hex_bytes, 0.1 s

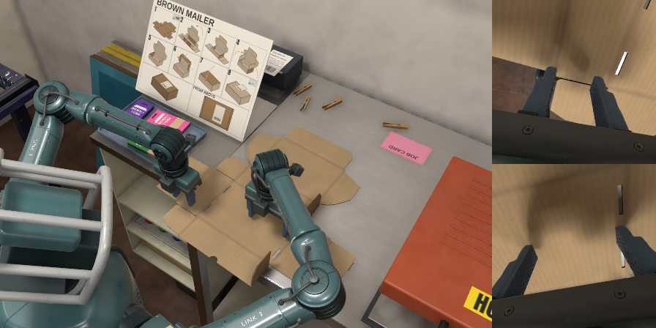R 52 1011 710, 1 100 -1, 80 -1 -60, 92. L -163 1004 784, 6 100 7, 81 -1 -59, 40. Base. Camera 1041, 0 75 66, 100 0 0

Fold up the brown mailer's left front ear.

7F87F28508008008002AE76571C7F57FA83580EA1F800800800
